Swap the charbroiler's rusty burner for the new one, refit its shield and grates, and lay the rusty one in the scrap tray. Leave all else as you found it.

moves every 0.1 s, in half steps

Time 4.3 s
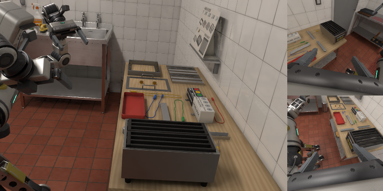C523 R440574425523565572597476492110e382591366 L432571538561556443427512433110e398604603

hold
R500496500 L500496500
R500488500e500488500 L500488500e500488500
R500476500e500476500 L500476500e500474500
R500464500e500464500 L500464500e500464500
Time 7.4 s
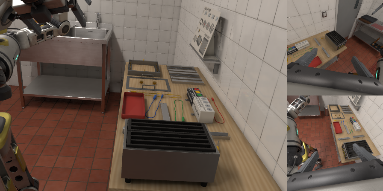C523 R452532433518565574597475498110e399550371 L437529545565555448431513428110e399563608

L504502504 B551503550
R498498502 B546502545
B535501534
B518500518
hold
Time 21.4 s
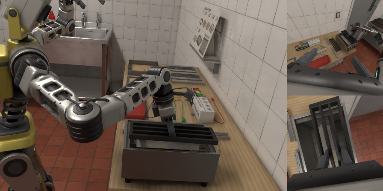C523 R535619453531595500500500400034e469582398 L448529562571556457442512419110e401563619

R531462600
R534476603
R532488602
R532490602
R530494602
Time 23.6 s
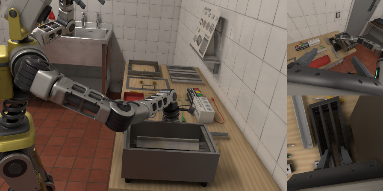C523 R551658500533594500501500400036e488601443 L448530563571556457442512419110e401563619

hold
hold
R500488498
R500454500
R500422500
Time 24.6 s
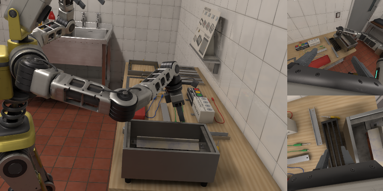C523 R550628497534594500501500400038e490589438 L448530563571556457442512419110e401563619

R463454417500500500500
R459478405
R455496400
R455502400
R458506409
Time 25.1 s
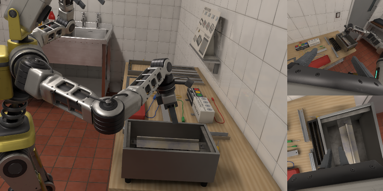C523 R538619471534594500501500400021e481586413 L448530563571556457442512419110e401563619

R465514423
R476520447
R487524472
R495522489
R498516496
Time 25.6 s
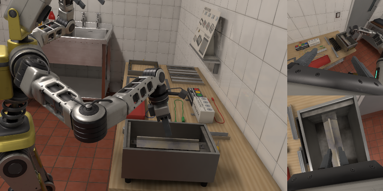C523 R532624459534594500501500400021e472585401 L448530563571556457442512419110e401563619

R500510498
R500506500
R500504502
hold
hold
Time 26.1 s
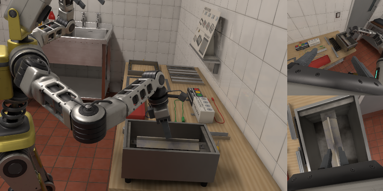C523 R532626459534594500501500400021e471585401 L448530563571556457442512419110e401563619

hold
R502522500
R502540500
R502530500
hold
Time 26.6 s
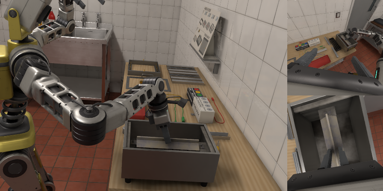C523 R532631459533594500501500400021e471586401 L448530563571556457442512419110e401563619

hold
R498500500500500500478
hold
hold
hold
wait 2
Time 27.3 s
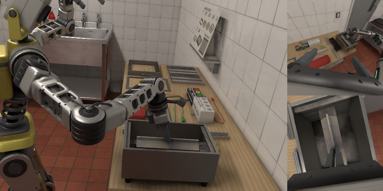C523 R532631459534594500501500400005e471586401 L448530563571556457442512419110e401563619

R500474500
R504442504
R512422521
R517426542
R530454568
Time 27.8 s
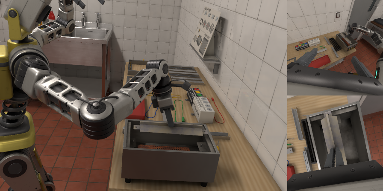C523 R535616465533594500501500400005e476585406 L448530563571556457442512419110e401563619

R540482585e551504578
R541496593e548500586
R541500593
R539510593
R538524587
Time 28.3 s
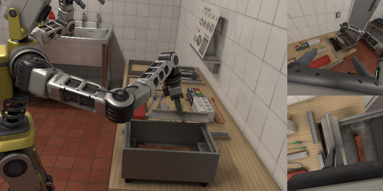C523 R546618490533594500501500400005e489586430 L448530563571556457442512419110e401563619

R532550570502500498500
R522574551
R511592525
R505596509
R502582500
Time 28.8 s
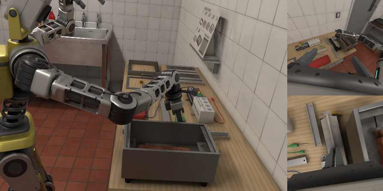C523 R551637500533594500501500400005e490593441 L448530563571556457442512419110e401563619

R500562500
R498542500
R498528500
R498514500
hold
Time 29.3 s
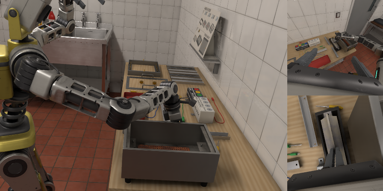C523 R551649500534594501500500400005e488598442 L448530563571556457442512419110e401563619

hold
hold
R500500500500500500516
hold
hold
hold
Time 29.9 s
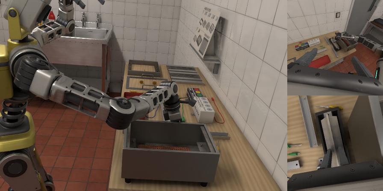C523 R551649500534594501501501400021e488598442 L448530563571556457442512419110e401563619

R500484498
R500452498
R498422498
R496404496
R492402481500500500529
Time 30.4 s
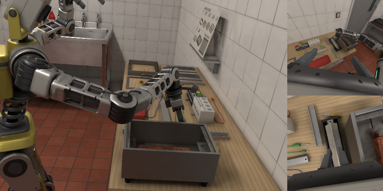C523 R550631499534594501501501400021e490592441 L448530563571556457442512419110e401563619

R481410459
R469434436
R459462417
R455486406
R453498404
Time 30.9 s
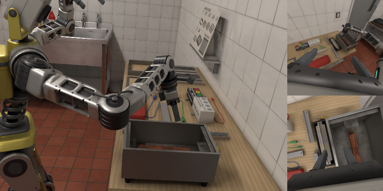C523 R540618478534594501501501400050e485587422 L448530563571556457442512419110e401563619

R453512406
R456530408
R464548425
R475560453
R489558477
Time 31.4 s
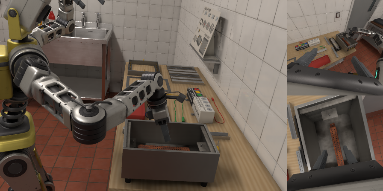C523 R531629459534594501501501400050e471586401 L448530563571556457442512419110e401563619

R497544490
R498528498
R498518500
R500512500
hold
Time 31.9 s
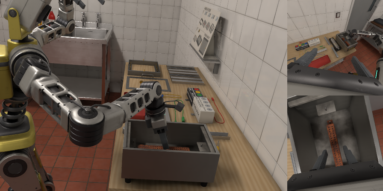C523 R531635459534594501501501400050e470587400 L448530563571556457442512419110e401563619

R500504500
hold
hold
hold
R500518500
R502536500498500500500
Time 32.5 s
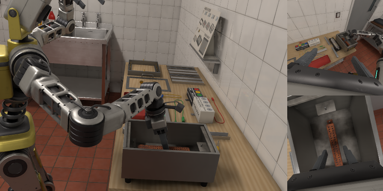C523 R530637459534594501501500400050e470587400 L448530563571556457442512419110e401563619

R502544498
R500540498
R500524500
hold
hold
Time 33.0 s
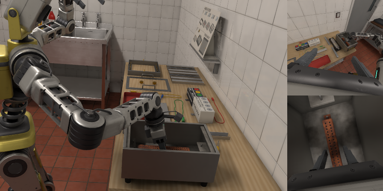C523 R531645459534594500501500400050e470590400 L448530563571556457442512419110e401563619

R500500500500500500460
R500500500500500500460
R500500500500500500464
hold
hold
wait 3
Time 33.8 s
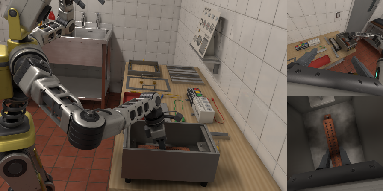C523 R531645459534594500501500400027e470589400 L448530563571556457442512419110e401563619

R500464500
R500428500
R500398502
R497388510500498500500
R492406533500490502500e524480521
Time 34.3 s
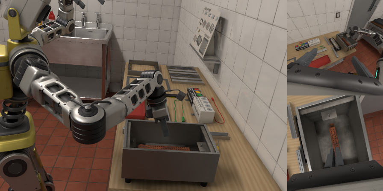C523 R530623460534594501502500400000e471585401 L448530563571555457442512419110e401563619

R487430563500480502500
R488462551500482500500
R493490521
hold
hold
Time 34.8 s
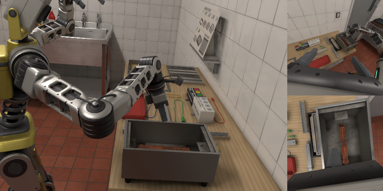C523 R528616468533594504512500401000e476584406 L448530563571556457442512419110e401563619

hold
R504528484500504500540
R508556469500510500540
R511576459500514500540
R511580459500514500513
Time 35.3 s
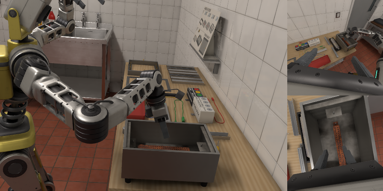C523 R530629462533594501504500400049e472586402 L448530563571556457442512419110e401563619

R505572470500510500500
R502562484
R500556496
R500550500
R500530502
